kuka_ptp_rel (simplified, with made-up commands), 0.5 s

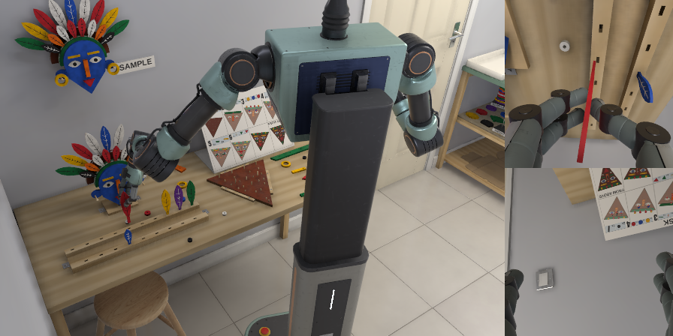R joints 0 23 135 25 -78 -76, 526 -237 1226, 77 19 -60, -15 98 12, 126, tips 0 -75 146, 12 74 147, -12 74 147. L joints -15 46 85 25 -77 21, 302 594 915, -12 36 -93, -94 -33 -1, 0, tips 0 7 145, 12 -8 147, -12 -10 147. Torso joints 930. Base. Camera -1028 451 1979, 79 -18 -58, -21 -98 1

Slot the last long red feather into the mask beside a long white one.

R: PTP_REL {A1 -0.13, A2 0.01, A3 0.25, A4 -0.07, A5 -0.06, A6 0.07}
L: PTP_REL {A1 13.59, A2 -10.47, A3 7.39, A4 -22.78, A5 -20.14, A6 -5.25}
L: SET_thumb({thumb_x 0.0, thumb_y -5.3, thumb_z -3.1})
L: SET_index({index_x 0.0, index_y 5.2, index_z -2.3})
L: SET_middle({middle_x 0.0, middle_y 4.9, middle_z -2.9})
